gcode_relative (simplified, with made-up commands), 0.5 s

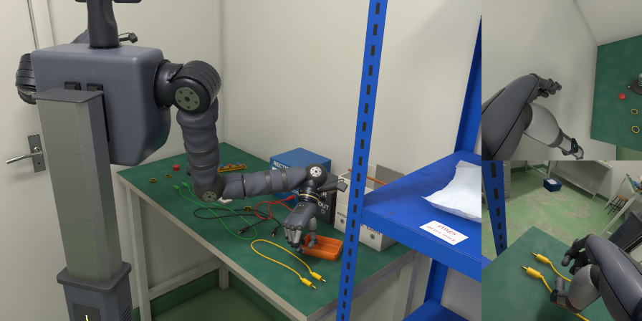R 139 -511 62, -22 -22 -95, -88 46 10, 10, tips 17 29 107, 18 65 108, 6 44 74, -10 40 66, -22 40 59. L 561 252 403, 0 0 -100, -100 0 0, 96, tips 15 12 123, 21 -106 124, 4 -106 125, -13 -107 122, -28 -104 102. Base. Camera -917 -641 785, 88 27 -39, 29 -96 0

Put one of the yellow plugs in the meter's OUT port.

T1 G91 G1 X-10.5 Y-3.9 Z-12.4 A0.4 B0.2 C-4.4 S10.6
